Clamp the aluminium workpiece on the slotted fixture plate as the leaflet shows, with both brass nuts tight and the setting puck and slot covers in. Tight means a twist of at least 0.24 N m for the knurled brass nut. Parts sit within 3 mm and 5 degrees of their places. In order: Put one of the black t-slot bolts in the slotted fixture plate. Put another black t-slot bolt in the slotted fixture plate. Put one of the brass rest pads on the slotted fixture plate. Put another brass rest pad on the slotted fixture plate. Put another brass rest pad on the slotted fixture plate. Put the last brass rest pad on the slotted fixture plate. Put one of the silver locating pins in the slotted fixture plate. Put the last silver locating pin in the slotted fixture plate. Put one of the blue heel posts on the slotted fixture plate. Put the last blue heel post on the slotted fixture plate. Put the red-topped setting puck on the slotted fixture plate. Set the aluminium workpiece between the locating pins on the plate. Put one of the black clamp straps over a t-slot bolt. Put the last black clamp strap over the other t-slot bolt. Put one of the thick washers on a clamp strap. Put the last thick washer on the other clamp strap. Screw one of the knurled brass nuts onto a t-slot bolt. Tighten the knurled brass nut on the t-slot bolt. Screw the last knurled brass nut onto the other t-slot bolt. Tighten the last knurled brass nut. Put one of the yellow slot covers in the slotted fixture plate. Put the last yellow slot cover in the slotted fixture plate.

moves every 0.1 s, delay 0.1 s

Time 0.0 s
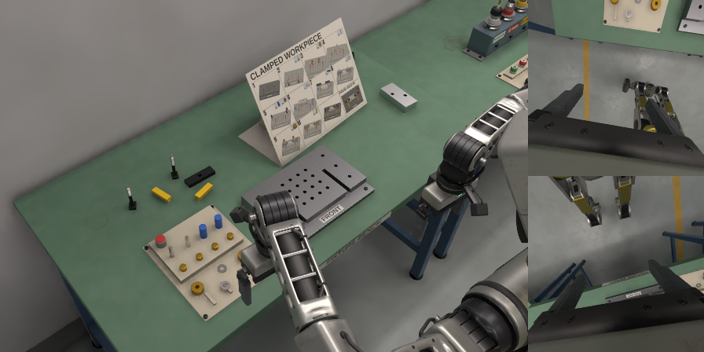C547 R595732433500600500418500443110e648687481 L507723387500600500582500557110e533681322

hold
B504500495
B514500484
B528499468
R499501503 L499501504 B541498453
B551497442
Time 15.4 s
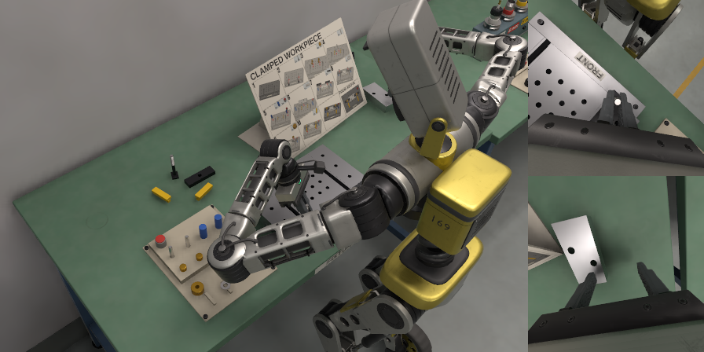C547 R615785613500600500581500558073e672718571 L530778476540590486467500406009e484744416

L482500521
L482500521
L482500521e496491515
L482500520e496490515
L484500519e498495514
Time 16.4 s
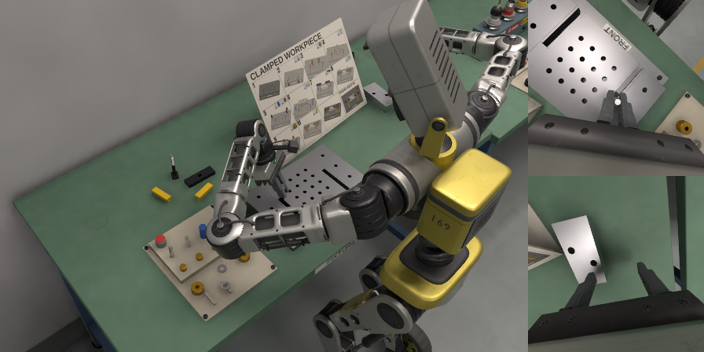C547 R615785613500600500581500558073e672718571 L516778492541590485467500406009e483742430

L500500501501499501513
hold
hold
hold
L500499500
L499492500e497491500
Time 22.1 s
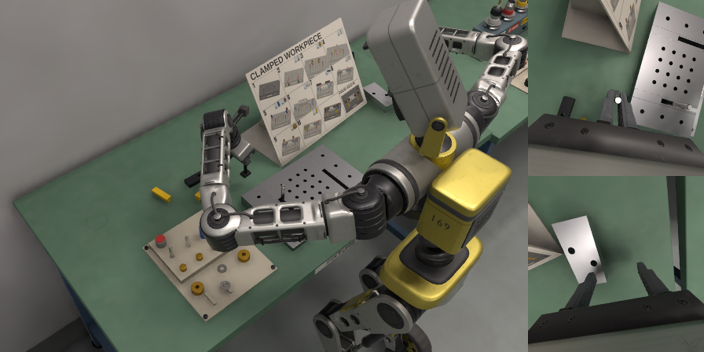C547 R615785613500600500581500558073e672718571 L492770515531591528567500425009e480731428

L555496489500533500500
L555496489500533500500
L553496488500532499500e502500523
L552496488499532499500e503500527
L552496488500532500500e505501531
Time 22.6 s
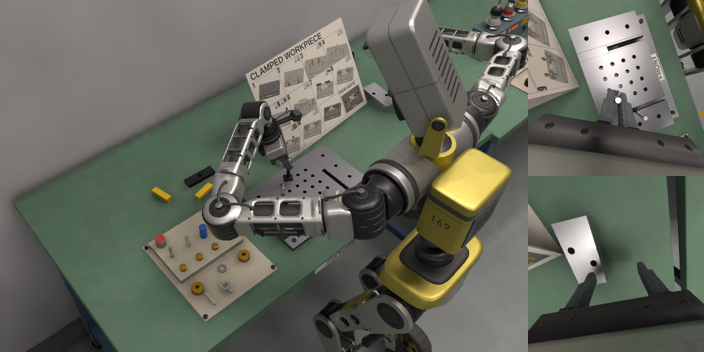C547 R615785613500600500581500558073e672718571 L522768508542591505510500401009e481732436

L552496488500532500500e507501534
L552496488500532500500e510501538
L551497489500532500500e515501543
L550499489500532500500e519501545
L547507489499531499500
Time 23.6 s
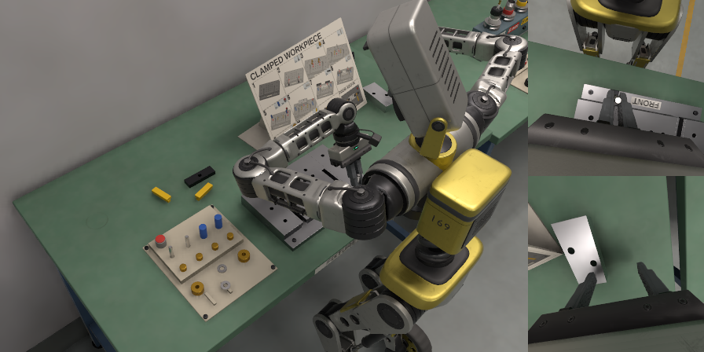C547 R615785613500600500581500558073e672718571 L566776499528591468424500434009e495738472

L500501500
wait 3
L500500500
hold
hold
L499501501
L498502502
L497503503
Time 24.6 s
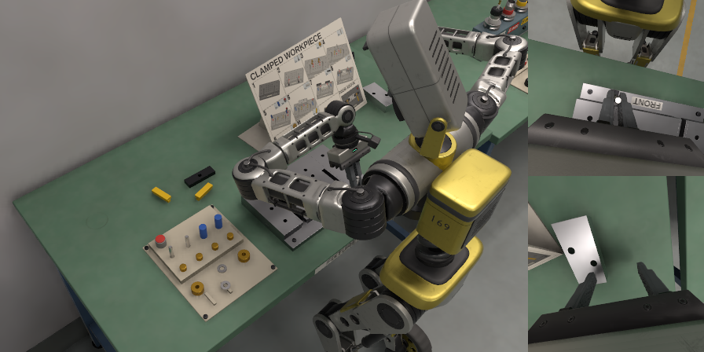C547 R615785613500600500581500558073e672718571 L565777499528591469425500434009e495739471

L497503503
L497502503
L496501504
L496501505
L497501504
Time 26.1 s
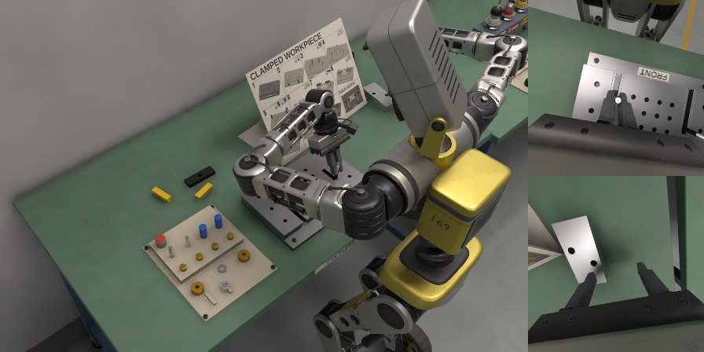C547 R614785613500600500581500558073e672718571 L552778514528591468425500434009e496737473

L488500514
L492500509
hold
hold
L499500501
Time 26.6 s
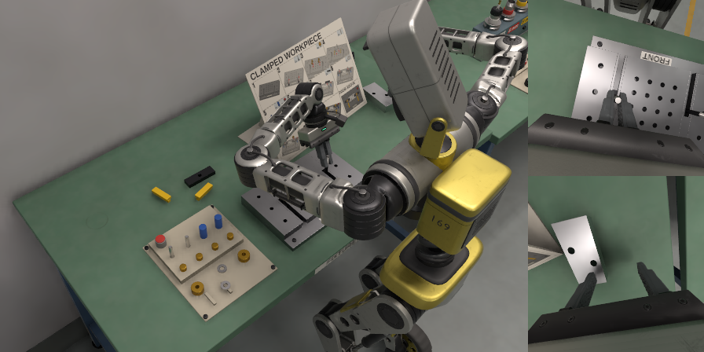C547 R615785613500600500581500558073e672718571 L547778520528590468425500434009e496732475

hold
R499499500501500500503 L499500501500500500513
R496495500503499502500
R492490501506498505506 L500499500
R484490501512496509500 L501491500501500501500
R476493502518493513508 L500481500
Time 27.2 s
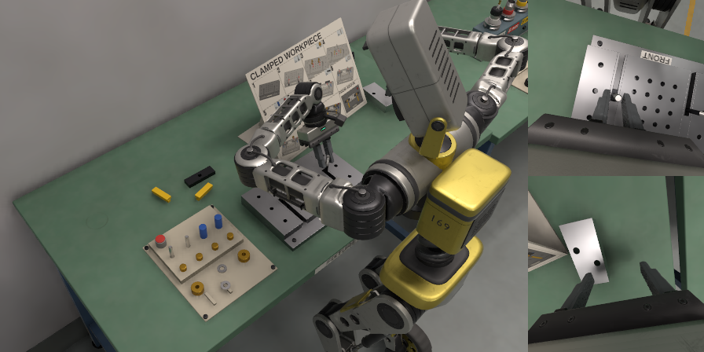C547 R613782613497600504581500559081e674718570 L547778520528590468425500434022e496732475

R473495501520492516500 L497469498501499500500e496477500
R473497501518493517503 L493461494501498501500e490466492
R480504500513495513500 L483464485502494502500e483471481
R487510500509496508500 L473475477503490503503
R493509500504498504500 L465490472504488505500
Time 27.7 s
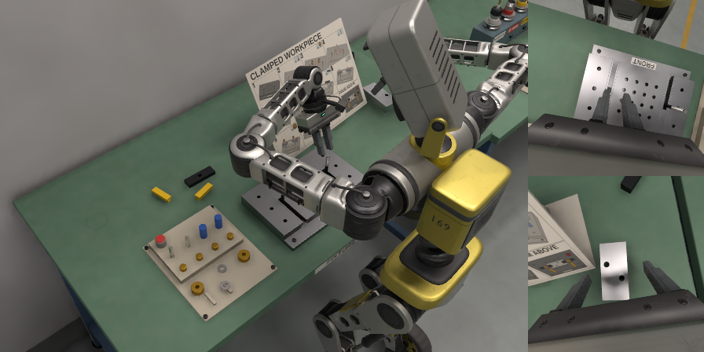C547 R600781614469589533573500569092e681721565 L543761517527592472428500431022e492720471

R498504499 L463502469504488505505
L463509469504488505500
R501501500500500500500 L463511469504488506500e485501448
L462510469503487506500e489499447
L462510469503487506503
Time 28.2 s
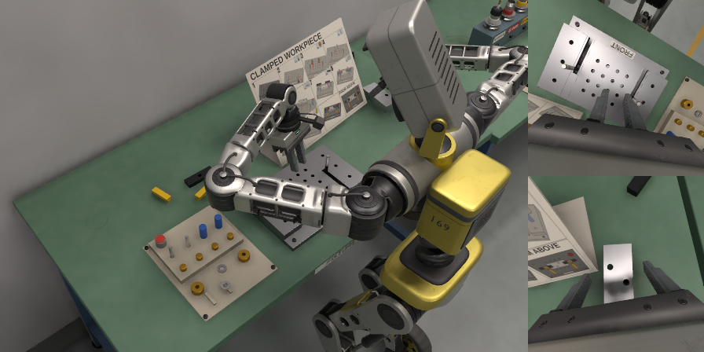C547 R598783614465587536571500570092e681721564 L523762500523596486446500416027e480720443

R500500500 L462511468503488507500
L462511468502488507500
L462510469502487507500
L461510469502487507503
L461511468501488507500
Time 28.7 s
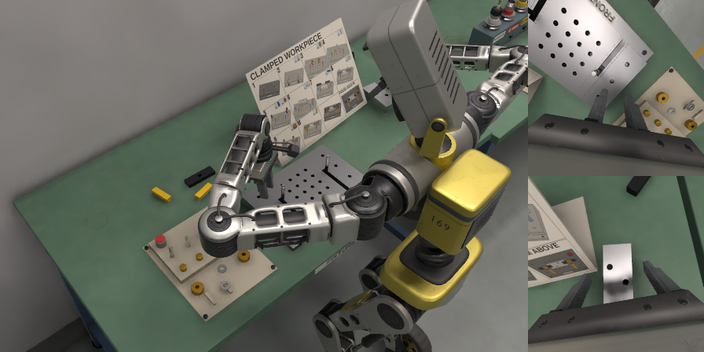C547 R598783614465587536572500570092e681721564 L502767483513599496469500405030e481721415

L462512468501488507500
L465518470501488507500
L469523473501490506500
L480525483500493504500
L491524493
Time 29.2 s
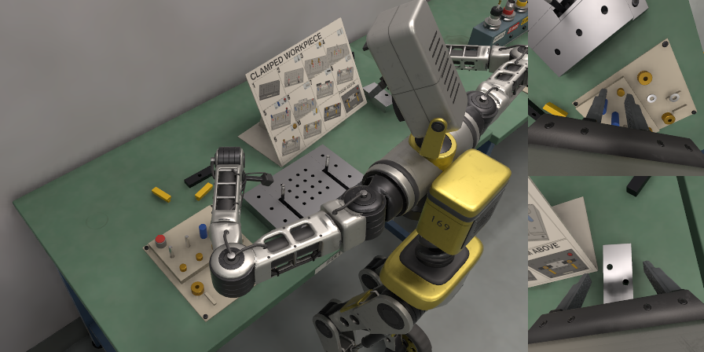C547 R598783614465587536572500570092e681721564 L482776466502600500491500400033e488722394

L497515499
L499506500
hold
hold
hold
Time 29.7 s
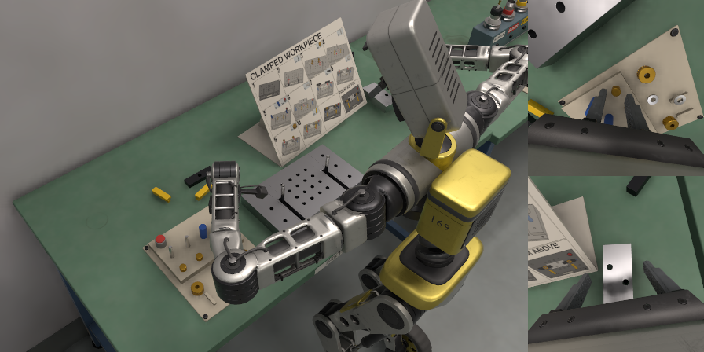C547 R598783614465587536572500570092e681721564 L480783464500600500493500400033e489723393

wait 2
L501504500
L501508500e500499499
L500511500e499498501
L500512500500500500494
L500508500
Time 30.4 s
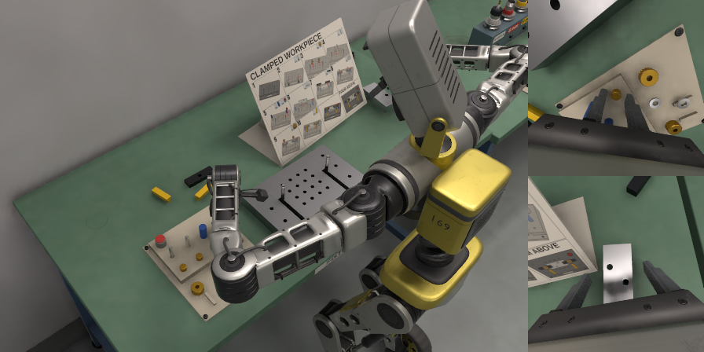C547 R598783614465587536572500570092e681721564 L480787464500600500493500400033e489723393

L500504500
hold
hold
L500500500500500500473
hold
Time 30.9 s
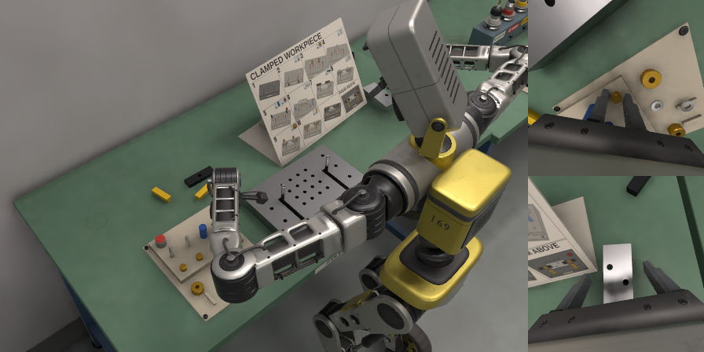C547 R598783614465587536572500570092e681721564 L480789464500600500493500400017e489723393

hold
L500499500
L500498500
L500490500
L501479501
L505465504
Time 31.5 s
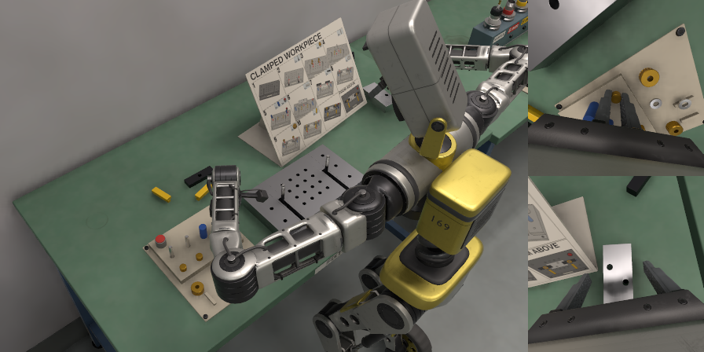C547 R598783614465587536572500570092e681721564 L480786464500600500493500400017e489723393

L510456509
L520459518500500500500
L529468526
L535480532
L538489536
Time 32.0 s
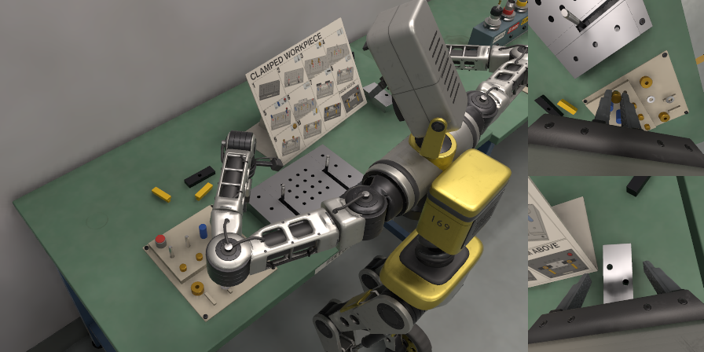C547 R598783614465587536572500570092e681721564 L490766473500600500493500400017e485720400

L540493537e486496549
L540494537e492492552
L540494536
L540493536
L540493537
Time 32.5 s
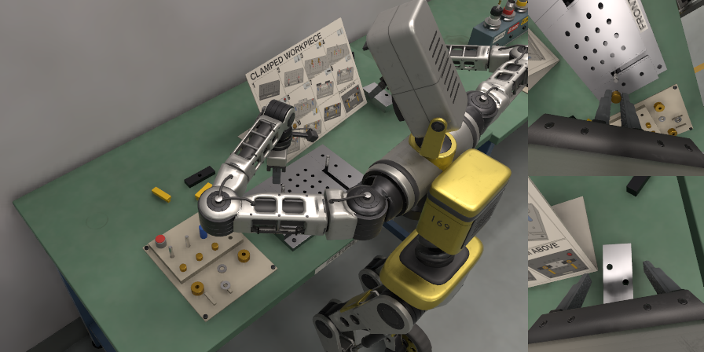C547 R598783614465587536572500570092e681721564 L512762494500600500493500400017e479717428

L539495537
L539502536
L537511534
L528527526
L519539517e510518521
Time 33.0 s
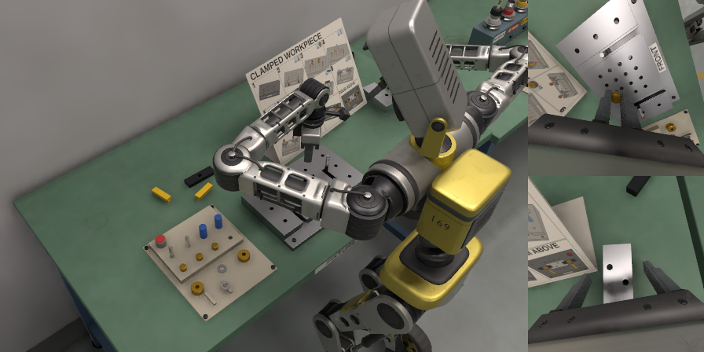C547 R598783614465587536572500570092e681721564 L533764513500600500493500400017e485716458

L509539509e504517508
L502532503
L500519500
L499507499
hold
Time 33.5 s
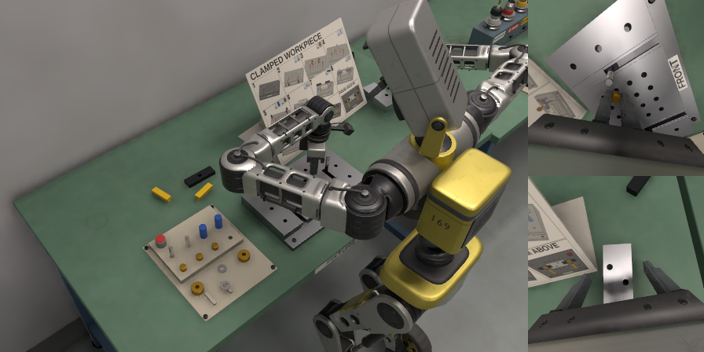C547 R598783614465587536572500570092e681720564 L537780517500600500493500400017e488725464

L500501500
hold
L500500500
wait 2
L500501500
L500502499
L500504499
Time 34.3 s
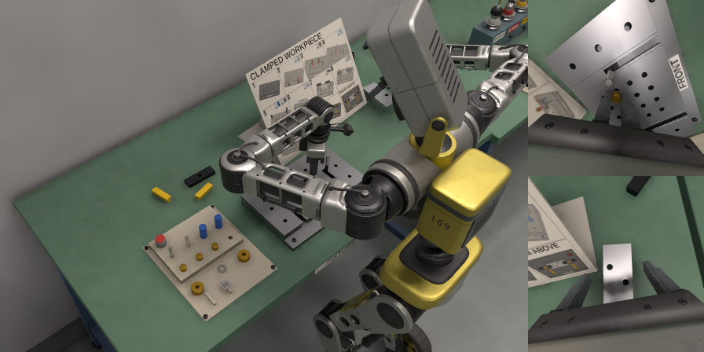C547 R598783614465587536572500570092e681720564 L537780517500600500493500400017e488725464

L499505499
L499505500
L500504500
L500505500
L500505500
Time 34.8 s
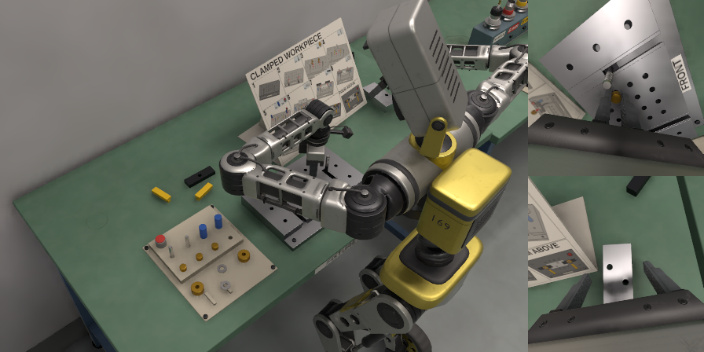C547 R598783614465587536572500570092e681720564 L537782516500600500493500400017e488726463

L500504500
L500504500
L500504500
hold
hold
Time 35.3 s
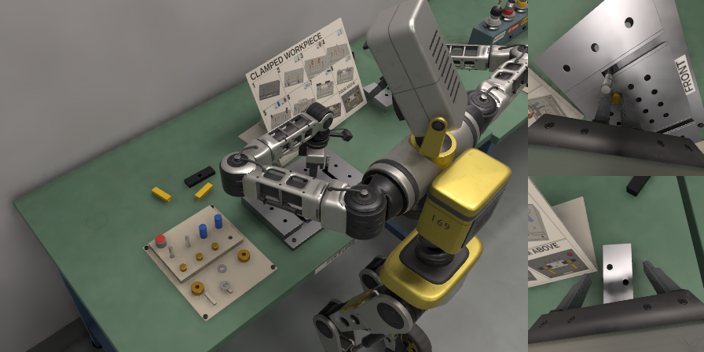C547 R598783614465587536572500570092e681720564 L537785516500600500493500400017e488728463

hold
L500500500500500500513
hold
hold
hold
L500495500
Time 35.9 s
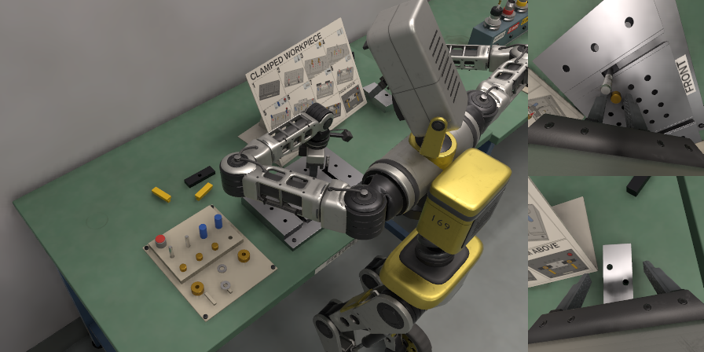C547 R598783614465587536572500570092e681720564 L537785516500600500493500400030e488728463

L500486500
L497474497500497500500
L492463493500494500500
L484462485500488500500
L474470476500480500500
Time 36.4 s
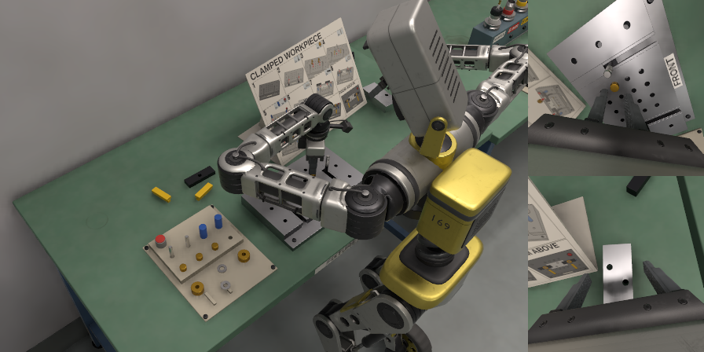C547 R598783614465587536572500570092e681720564 L535774515500600500498500400030e486722462

L467481470500474500500
L463492467499471500500e487495452
L462499466499470500500e490498448
L462502465500470500500e494499444
L462502465500470500503
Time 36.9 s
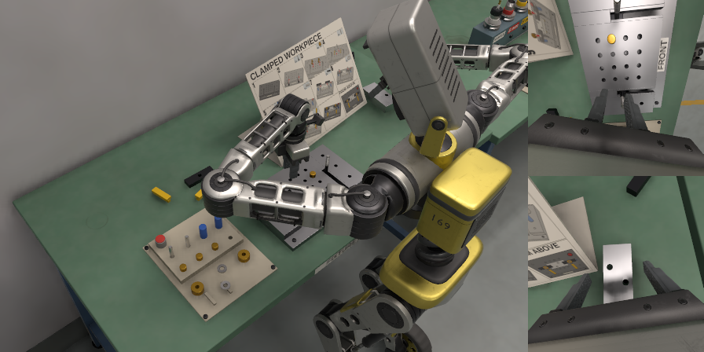C547 R598783614465587536571500570092e681720564 L517765499500600500545500411030e479718437

L462501465499470500500
L462501465499470500500
L462502466500469500500
L462501466500469500500
L461501465499470500500
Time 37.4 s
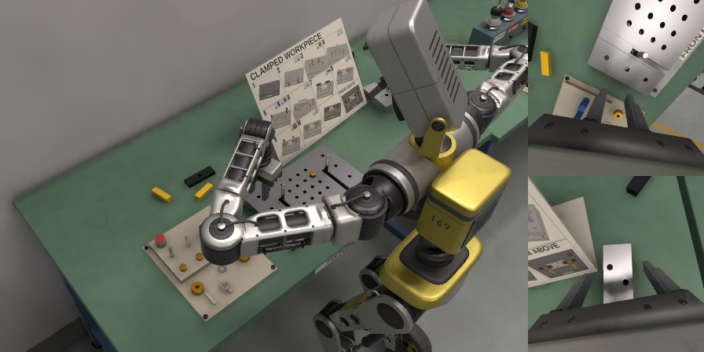C547 R598783614465587536571500570092e681721564 L496766479500600501587500451033e482719408

L462503465499471500500
L462506466500471500500
L465515469500473501500
L471527474499477501500
L481533483499485500500
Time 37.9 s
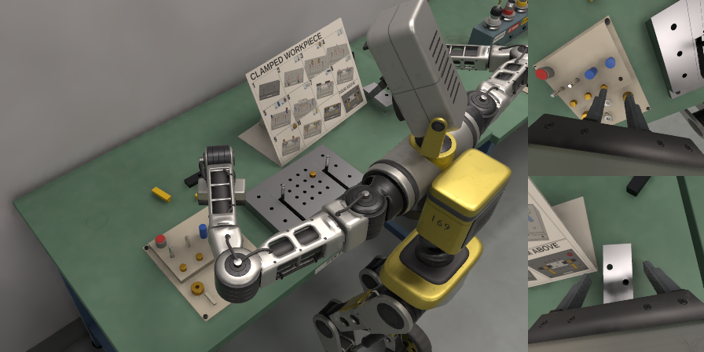C547 R598783614465587536572500570092e681721564 L475770460500600501600500505033e491720390

L491531492500493500500
L498522498
L500511500
hold
hold
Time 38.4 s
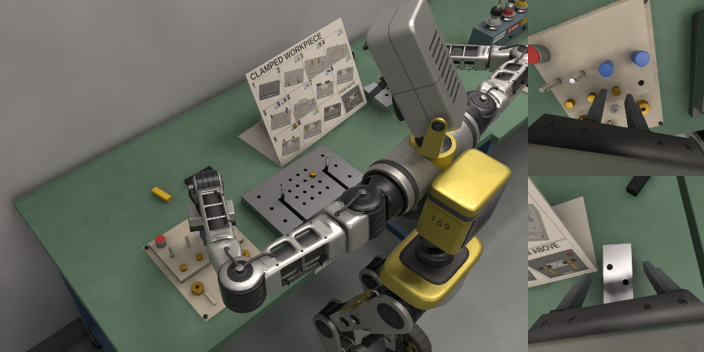C547 R598783614465587536572500570092e681721564 L470783455500600500598500519033e492721387

hold
L500500500
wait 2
L500504500
L501509500
L501512501
L500512500500500500494
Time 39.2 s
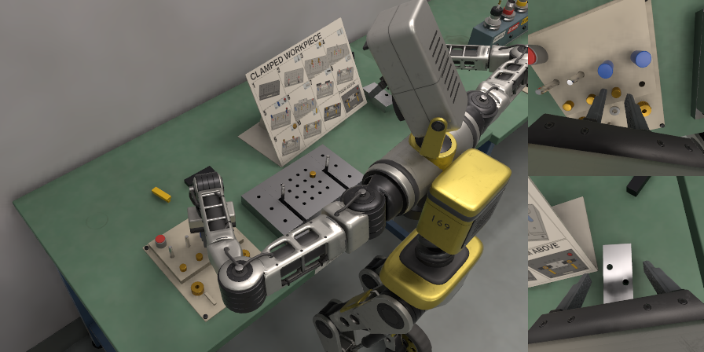C547 R598783614465587536572500570092e681721564 L470785455500600500598500519033e492722387

L500509500
hold
hold
L500500500500500500473
hold
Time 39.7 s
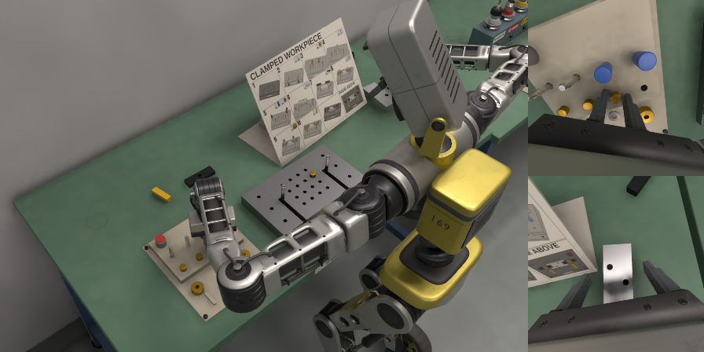C547 R598783614465587536572500570092e681721564 L471789456500600500598500519027e492722388

hold
hold
L500498500
L500490500
L501479500
L505465504500499500500
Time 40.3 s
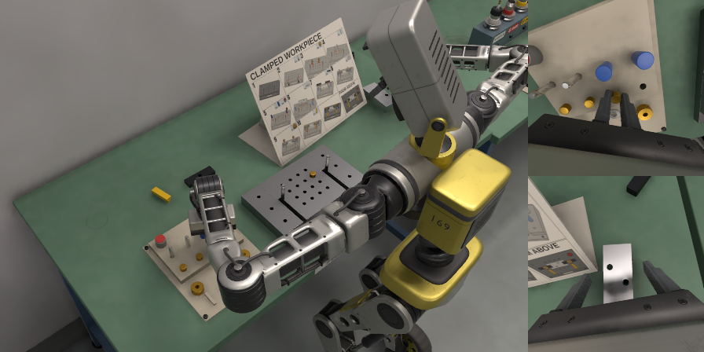C547 R598783614465587536572500570092e681721564 L471786455500600500598500519017e492722387

L511457509500498500500
Re500500501 L522461518500498500500e493492511
L532470525500497500500
L539481530500496500500
L542490532500495499500
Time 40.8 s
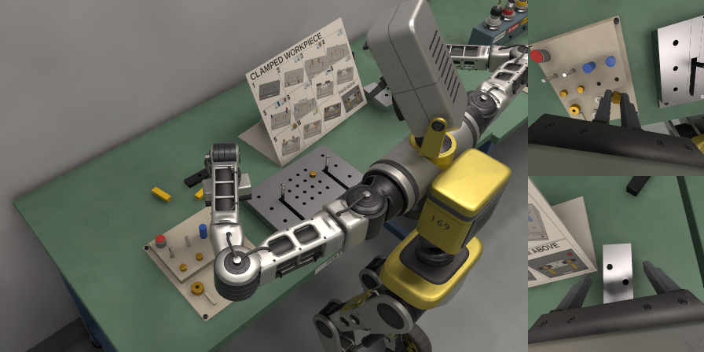C547 R598783614465587536572500570092e681720564 L482767465499600500597500524017e489719391

L543493533500495499500
L543494533500496500500
L543494533500496500500e487493547
L543494533500495499500
L543494533500495499500
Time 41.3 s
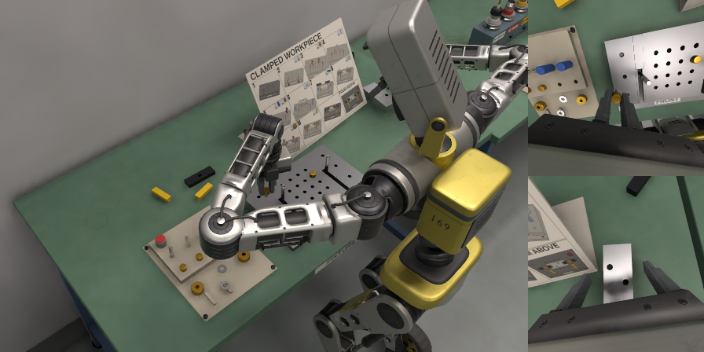C547 R598783614465587536572500570092e681720564 L506763483499600500595501532017e481717413

L543495533500496500500
L543494533501496500500
L542495533501495499500e508491554
L542502533501495499500
L540511531500496500500
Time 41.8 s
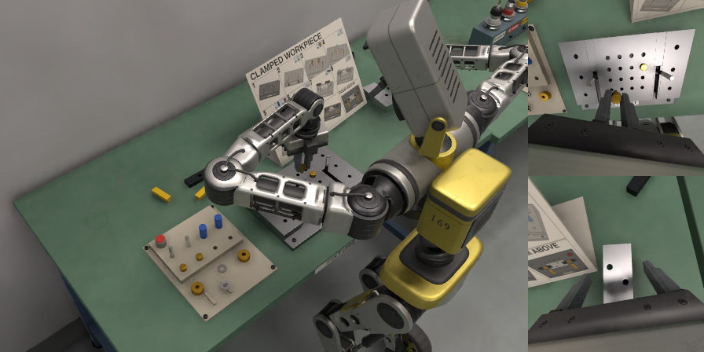C547 R598783614465587536572500570092e681720564 L529760501500600500592500540017e481713445

L531527524500497500500
L520540516501498499500
L509540508501499499500
L502532502
L500518500
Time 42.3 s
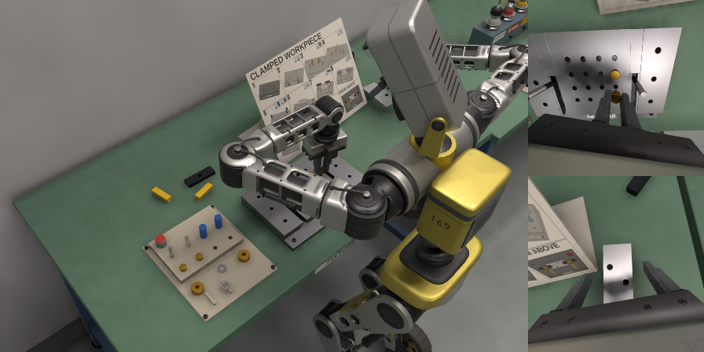C547 R598783614465587536572500570092e681720564 L542777511500600500590500544017e487720464

L499507499
hold
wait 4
L500501500
L500503501
L500504501
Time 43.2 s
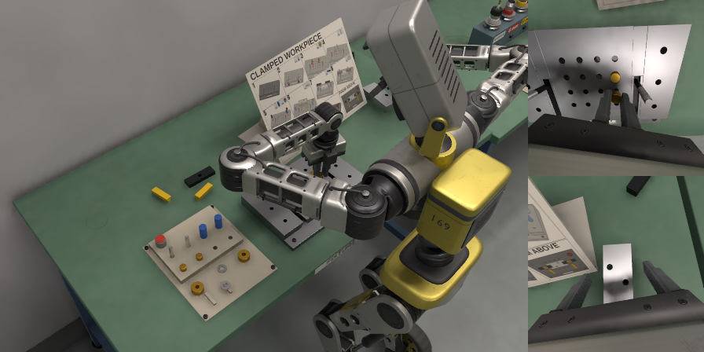C547 R598783614465587536572500570092e681720564 L541780511500600500590500544017e487723463

L500504500
L500505500
L500505500
L500504500
L500504500
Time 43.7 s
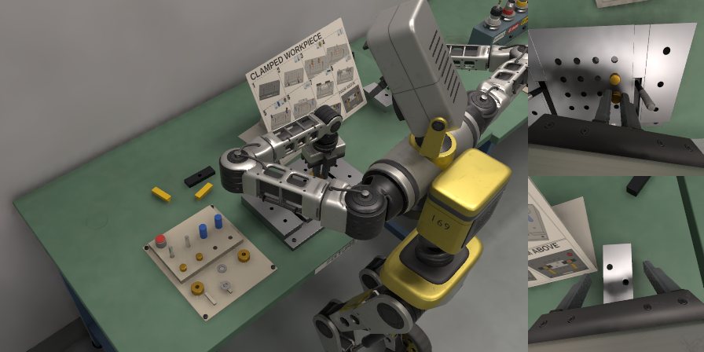C547 R598783614465587536572500570092e681720564 L542783511500600500590500544017e487725463

L500505500
L500505500
L500504500
hold
hold
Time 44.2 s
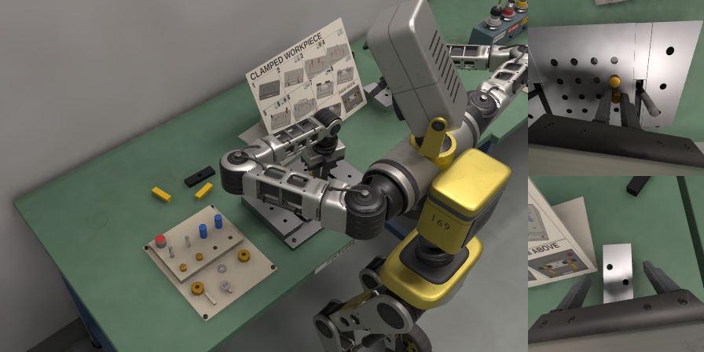C547 R598783614465587536572500570092e681720564 L542785511500600500590500544017e488726463

L500500500500500500513
hold
hold
hold
L500499500
L500491500e499491500
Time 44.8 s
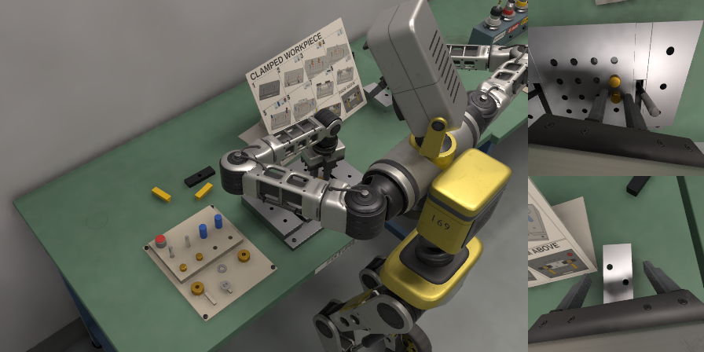C547 R598783614465587536572500570092e681720564 L542785511500600500590500544030e488726463

L499481499
L494468495
L488460490
L477465482
L468476475
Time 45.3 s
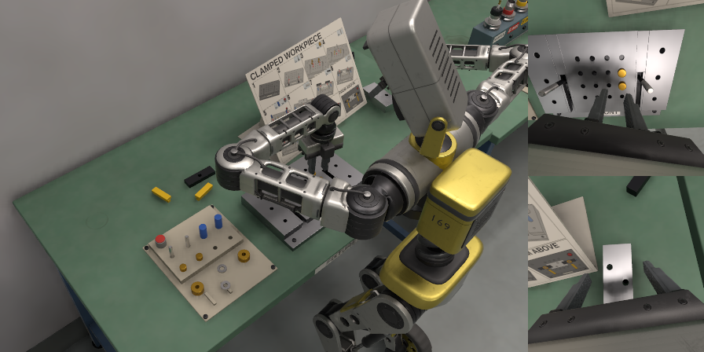C547 R598783614465587536572500570092e681720564 L538770508500600501590500544030e486718460

L461488470
L459497468
L459501468
L459501468500500500503
L459501468
